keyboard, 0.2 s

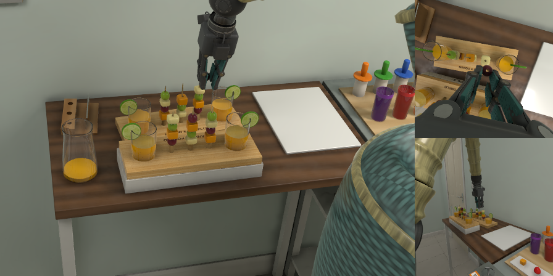R 57 785 1312, -12 98 13, 97 9 23, 18. Base. Camera 955, 4 59 80, 100 -7 0

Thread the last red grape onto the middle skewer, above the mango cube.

> a25 s1 i7 q3 x6
